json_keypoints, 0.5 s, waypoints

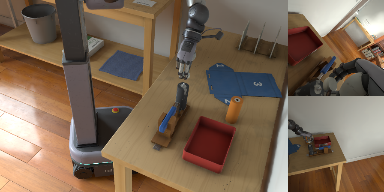R 303 -451 171, 0 0 -100, -57 -82 0, 21, tips 11 21 104, 20 55 105, 5 55 105, -9 35 48. Base. Camera 37 -1233 773, 12 74 -66, 99 -13 3
{"arm": {"points": [302.4, -451.2, 291.4, 314.5, -434.2, 171.4, 291.2, -468.2, 171.4], "thumb": [10.9, 21.4, 104.2], "index": [19.7, 55.3, 105.0], "middle": [5.2, 55.1, 105.4], "ring": [-8.6, 35.3, 47.6]}, "base": [0.0, 0.0, 0.000]}

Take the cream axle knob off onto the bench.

{"arm": {"points": [340.1, -459.5, 283.2, 352.9, -461.1, 163.2, 326.7, -459.3, 163.2], "thumb": [13.9, 41.4, 97.2], "index": [18.5, 45.0, 102.4], "middle": [4.9, 46.2, 101.9], "ring": [-8.6, 36.3, 46.6]}}
